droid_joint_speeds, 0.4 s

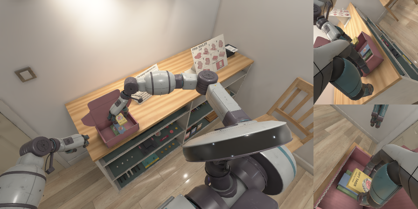R joints 115 28 -87 90 102 -57 -35, 757 81 974, 10 0 -100, 0 100 0, 49, tips 20 22 153, 30 91 155, 6 91 155. L joints 131 75 -102 105 120 -56 -76, 691 361 1015, 34 0 -94, 0 100 0, 30, tips 22 -33 153, 30 -83 155, 5 -83 154. Torso joints 414. Base. Camera 97 266 1839, 53 -39 -75, -60 -80 -1

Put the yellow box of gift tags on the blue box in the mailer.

[-0.16, -0.10, -0.06, -0.09, -0.13, 0.13, -0.02, 0.72, 0.000, 0.000, 0.000, 0.000, 0.000, 0.000, 0.000, 0.000, 0.000, -0.01, 0.00, 0.00, 0.00, 0.00, 0.00, -0.01, 0.75, 0.000, 0.000, 0.000, 0.000, 0.000, 0.000, 0.000, 0.000, 0.000, 0.003, 0.000, 0.000, 0.000]
